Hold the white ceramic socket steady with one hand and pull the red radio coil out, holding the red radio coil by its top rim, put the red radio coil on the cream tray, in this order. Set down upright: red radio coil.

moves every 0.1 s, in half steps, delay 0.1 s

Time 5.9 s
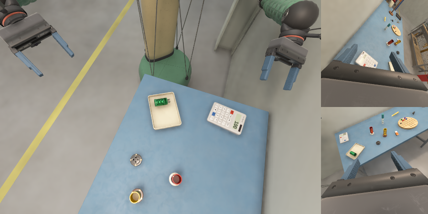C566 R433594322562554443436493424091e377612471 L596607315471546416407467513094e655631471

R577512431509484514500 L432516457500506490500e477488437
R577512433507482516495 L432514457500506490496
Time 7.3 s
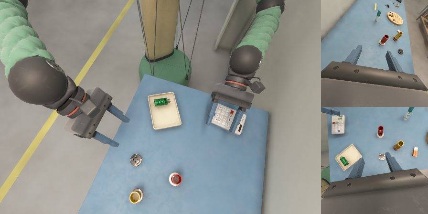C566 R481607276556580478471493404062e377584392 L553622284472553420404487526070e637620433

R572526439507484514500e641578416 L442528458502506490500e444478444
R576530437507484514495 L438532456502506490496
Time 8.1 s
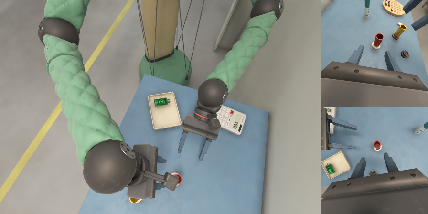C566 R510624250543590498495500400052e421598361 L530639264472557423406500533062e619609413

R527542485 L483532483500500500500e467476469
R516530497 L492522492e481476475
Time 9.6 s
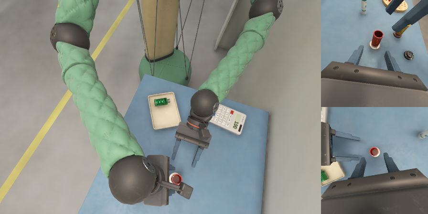C566 R516633247543590498495500400052e430600358 L527646261473557423406500533062e614605408

R502502504 L496504494
R506512506 L491512486
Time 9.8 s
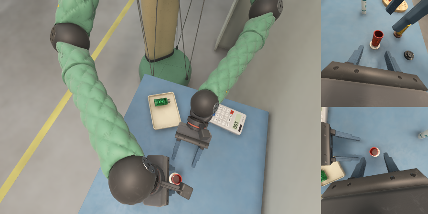C566 R516633247543590498495500400052e430600358 L527646261473557423406500533062e614605408

R510524506 L485522473
R514532505 L480532463e434466461
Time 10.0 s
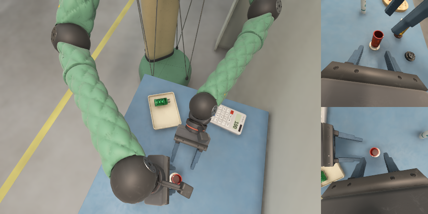C566 R516635248543590498495500400052e430600359 L526648259473557423406500533062e612604407

R516534505 L480536459e432452453
R516532505 L484534463e428452455
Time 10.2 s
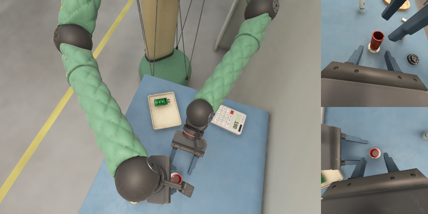C566 R518639248542591498495500400052e432602359 L523652254472557423406500533062e607602404

R512524504 L489526468
R510518504 L489520476e429462467
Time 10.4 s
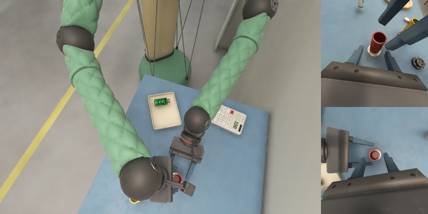C566 R519642248543590498496500400052e433603359 L522656249473557423406500533062e602598400

R508510504 L491512486e443464470
R508506504 L496506492e453466474
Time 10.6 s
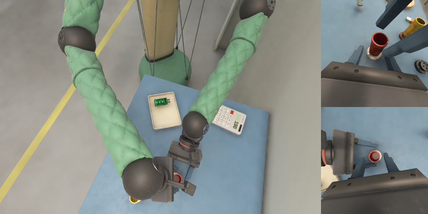C566 R520644248543590498495500400052e434603360 L521659247473557423406500533062e597595398

L498502500e461476482
R502498502 Le467484487
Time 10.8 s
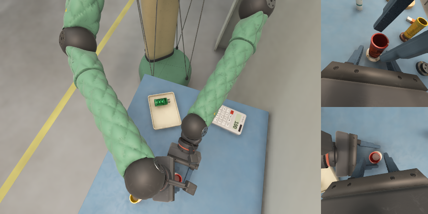C566 R521645248543590498495500400052e435604360 L521660245473557423406500533062e595593396

hold
L498498508500500500460
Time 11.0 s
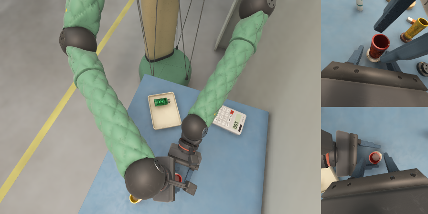C566 R521645248543590498495500400052e435604360 L521659245473557423406500533062e595592396

L498498508500500500460
L498496506500500500460
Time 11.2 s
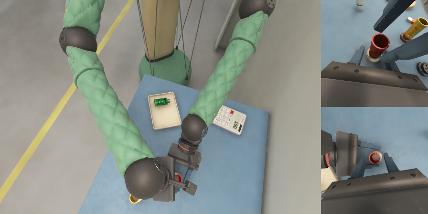C566 R521645248543590498495500400052e435604360 L520660245473557423406500533046e595592396

L500496506500500500490
L500496506500500500490
L500502508500500500490
